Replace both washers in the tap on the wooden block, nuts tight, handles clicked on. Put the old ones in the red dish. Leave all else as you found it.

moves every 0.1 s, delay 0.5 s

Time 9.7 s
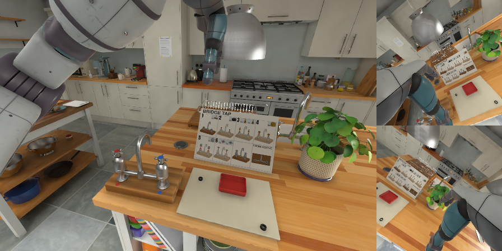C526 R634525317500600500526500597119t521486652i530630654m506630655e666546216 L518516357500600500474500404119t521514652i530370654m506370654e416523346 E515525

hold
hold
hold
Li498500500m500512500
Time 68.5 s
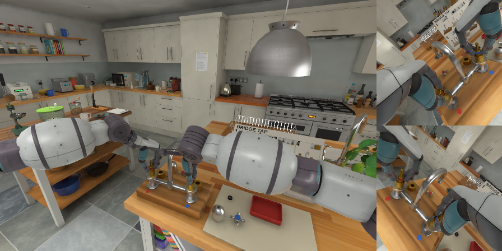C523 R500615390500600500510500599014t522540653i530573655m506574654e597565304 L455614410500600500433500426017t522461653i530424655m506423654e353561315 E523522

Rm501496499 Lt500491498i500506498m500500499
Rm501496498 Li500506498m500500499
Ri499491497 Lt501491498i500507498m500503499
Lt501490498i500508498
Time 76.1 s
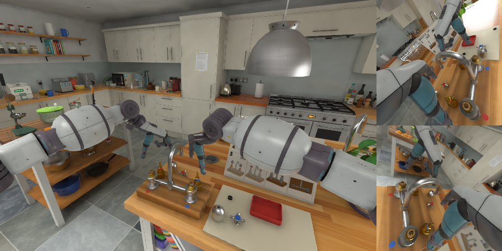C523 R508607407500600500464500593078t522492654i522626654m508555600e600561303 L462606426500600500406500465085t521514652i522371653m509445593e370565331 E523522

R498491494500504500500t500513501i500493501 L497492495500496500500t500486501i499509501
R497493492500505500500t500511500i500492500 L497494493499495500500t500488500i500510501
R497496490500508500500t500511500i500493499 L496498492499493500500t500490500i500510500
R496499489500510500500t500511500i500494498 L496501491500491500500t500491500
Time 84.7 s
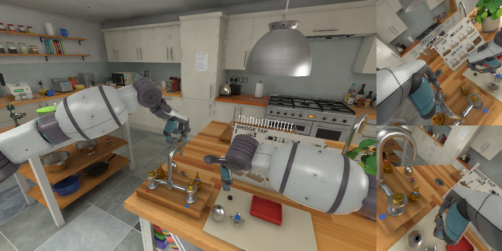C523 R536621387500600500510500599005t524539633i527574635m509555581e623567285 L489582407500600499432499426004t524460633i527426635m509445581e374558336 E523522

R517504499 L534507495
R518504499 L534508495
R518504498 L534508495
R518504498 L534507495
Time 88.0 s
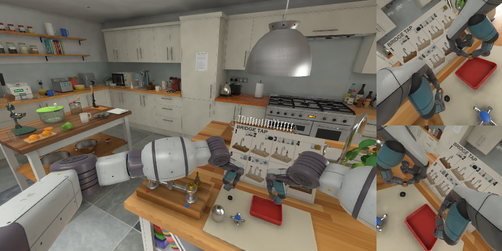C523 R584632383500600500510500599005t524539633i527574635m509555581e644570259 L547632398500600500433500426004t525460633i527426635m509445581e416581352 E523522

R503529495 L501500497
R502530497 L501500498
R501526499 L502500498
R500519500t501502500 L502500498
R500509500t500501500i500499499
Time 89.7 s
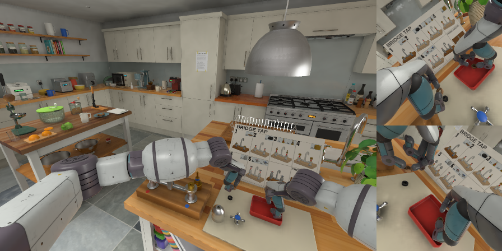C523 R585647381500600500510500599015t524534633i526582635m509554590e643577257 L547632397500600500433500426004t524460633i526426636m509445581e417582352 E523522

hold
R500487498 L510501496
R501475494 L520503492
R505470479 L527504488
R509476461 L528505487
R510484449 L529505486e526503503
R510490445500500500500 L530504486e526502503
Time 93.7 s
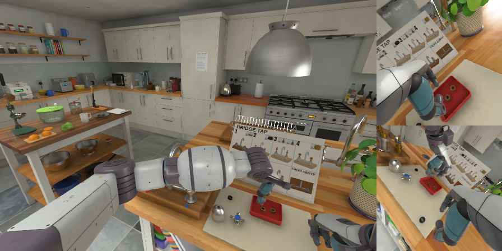C523 R595632329500600500510500599014t524534633i526582635m509554593e661566209 L577635384500600500433500426014t524466633i526418635m509446593e444586354 E523522

R492500504 L453494526e459492495
R493500503 L460495521
R493501503 L469498516
L483498509
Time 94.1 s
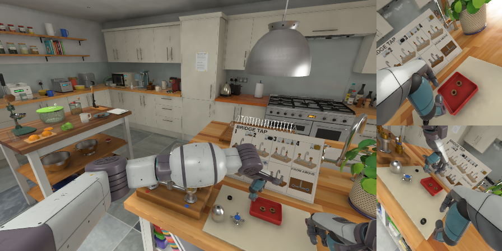C523 R593632330500600500510500599014t524534633i526582635m509554593e660565211 L568633389500600500433500426014t524466633i526418635m509446593e435584354 E523522

L494499504
hold
hold
hold
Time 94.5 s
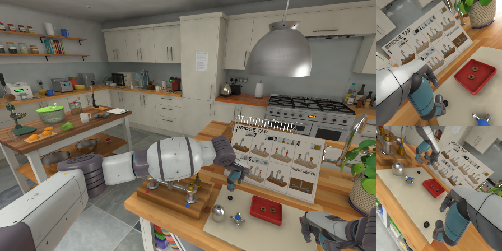C523 R590632331500600500510500599014t524534633i526582635m509554593e660566215 L549632399500600500433500426014t524466633i526418635m509446593e419582352 E523522

hold
R499511499 L501512500
R499524497 L502524500
R499537497 L503538499e503515497
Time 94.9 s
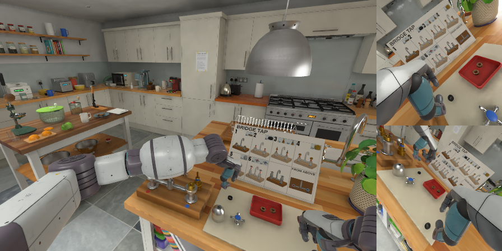C523 R588632332500600500510500599014t524534633i526582635m509554593e660567216 L545631401500600500432500426014t524466633i526418635m509446593e416581351 E523522

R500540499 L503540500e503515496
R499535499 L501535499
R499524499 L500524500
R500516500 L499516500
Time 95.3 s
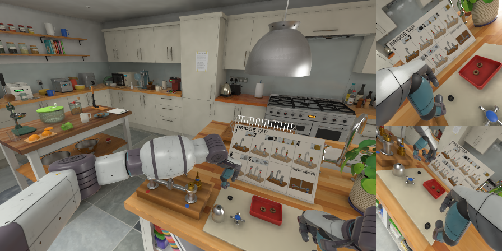C523 R588635331500600500510500599014t524534633i526582635m509554593e660569216 L545634401500600500433500426014t524466633i526418635m509446593e416584351 E523522

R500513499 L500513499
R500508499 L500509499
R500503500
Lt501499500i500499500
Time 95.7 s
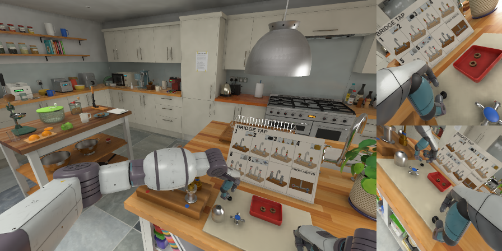C523 R588648330500600500510500599014t524534633i526582635m509554593e658573216 L546648401500600499432499426014t524466633i526418635m509446593e417588350 E523522

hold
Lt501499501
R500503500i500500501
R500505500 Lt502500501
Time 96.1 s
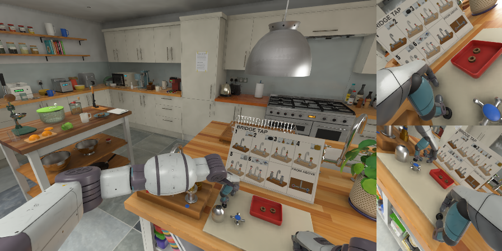C523 R588653331500600500510500599014t524534633i526582635m509554593e658576216 L546652401500600500433500426014t523466633i526418635m509446593e418591349 E523522

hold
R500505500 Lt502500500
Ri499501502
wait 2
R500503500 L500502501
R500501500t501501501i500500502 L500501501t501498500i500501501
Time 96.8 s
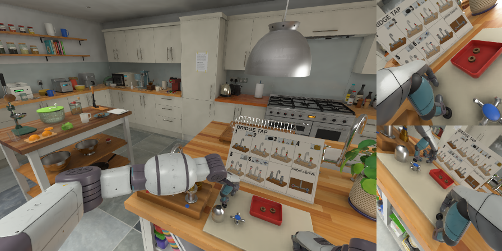C523 R588653331500600501510499599014t524534633i526582634m509554593e658576216 L546652401500600499432499426014t524466633i526418635m509446593e418590350 E523522

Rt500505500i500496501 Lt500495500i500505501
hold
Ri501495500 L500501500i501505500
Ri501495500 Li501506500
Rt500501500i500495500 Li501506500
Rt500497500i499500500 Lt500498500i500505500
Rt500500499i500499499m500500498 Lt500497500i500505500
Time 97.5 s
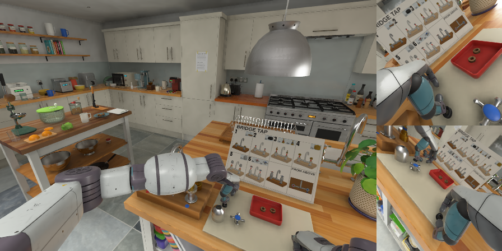C523 R588653331500600501510499599011t524537633i526581635m509554593e658576216 L546652401500600499432499426010t524463633i526420636m509446593e418590349 E523522

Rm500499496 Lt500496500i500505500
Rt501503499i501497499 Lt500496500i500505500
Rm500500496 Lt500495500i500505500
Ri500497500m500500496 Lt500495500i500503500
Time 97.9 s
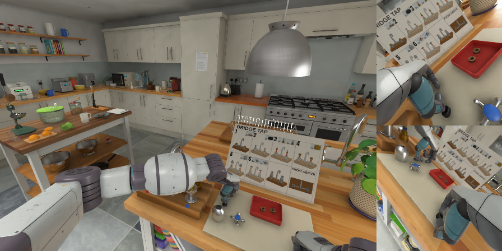C523 R588653331500600501510499599007t524539633i526576635m509554593e658576216 L546652401500600499433500426004t524461633i527427636m509446593e418590349 E523522

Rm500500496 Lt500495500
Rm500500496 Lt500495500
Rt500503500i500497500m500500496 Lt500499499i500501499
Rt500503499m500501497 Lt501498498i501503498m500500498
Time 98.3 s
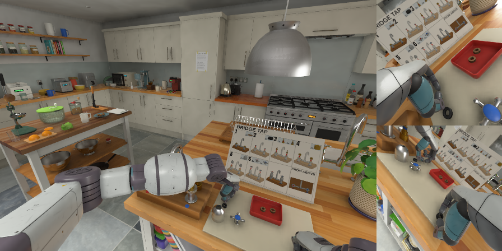C523 R588653331500600500510500599006t524538632i527576634m509554589e658576216 L546652401500600500433500426000t524456634i527433636m509446593e417591349 E523522

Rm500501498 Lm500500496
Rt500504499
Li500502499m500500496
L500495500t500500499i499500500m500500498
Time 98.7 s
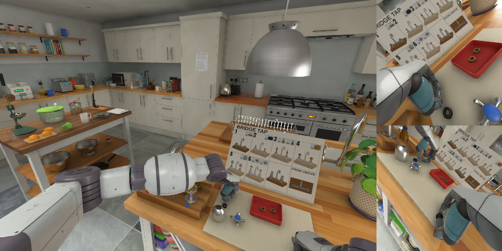C523 R588653331500600500510500599006t524538633i527575634m509554584e658576216 L546652401500600500433500426000t524451634i528434636m509446593e418591349 E523522

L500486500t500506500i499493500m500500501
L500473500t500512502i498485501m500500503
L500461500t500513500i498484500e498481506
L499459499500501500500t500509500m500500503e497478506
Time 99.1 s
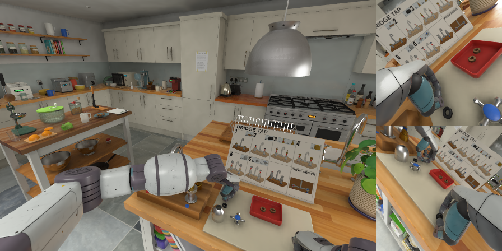C523 R588653331500600500510500599006t524539633i527575635m509555581e658576216 L546652401500600500433500426000t524452633i528435635m509445589e418591349 E523522

L497466495500504500500m500500503
L496479493500508500500
L495489493500514501500
L495495493499518500500
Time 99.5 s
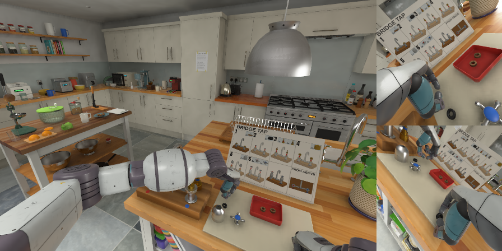C523 R588653331500600500510500599006t524539633i527575635m509555581e658576216 L546642401500600500433500426008t524462634i526422636m509445590e417586350 E523522

L494497492499519500500
L493499492499519500500
L493499491500519500500
L493500490499520500500
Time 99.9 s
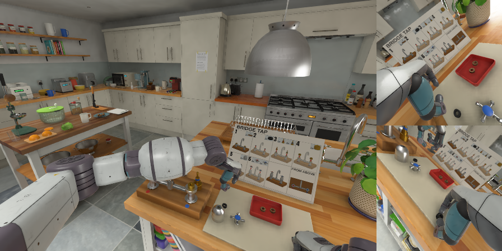C523 R588653331500600500510500599006t524539633i527575635m509555581e658576216 L544632399500600501427501432014t524466633i526418635m509446593e414582351 E523522

L493500490499520500500
L493500491499519500500e495497499
L493500491499518500500e496498500
L495500493499514500500e498499500
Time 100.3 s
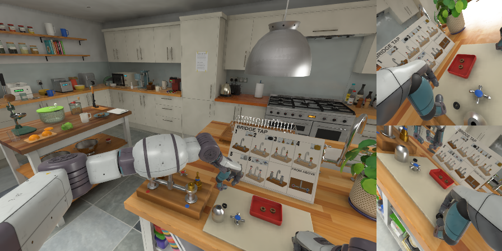C523 R588653331500600500510500599006t524539633i527575635m509555581e658576216 L541631395500600501410500457014t524466633i526418635m509446593e409580350 E523522

L498501496499507500500
hold
hold
L500501500500500500500
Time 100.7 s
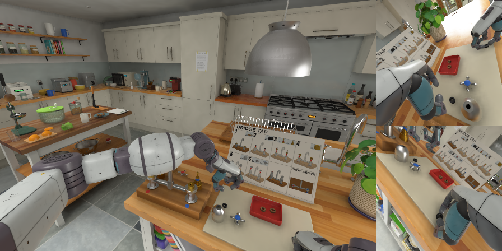C523 R588653331500600500510500599006t524539633i527575635m509555581e658576216 L539631391500600500402500481014t524466633i526418635m509446593e407579350 E523522

L500507500
L500518500
L501531500
L501540501
L500539500
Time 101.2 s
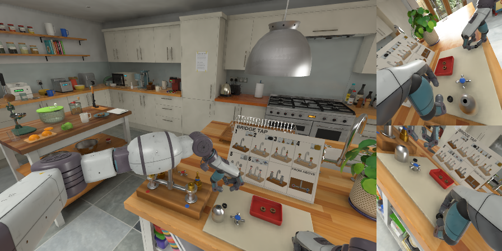C523 R588653331500600500510500599006t524539633i527575635m509555581e658576216 L538631390500600500401500490014t524466633i526418635m509446593e407579349 E523522

L500530500e501510497
L500519500
L500515500
L500511500
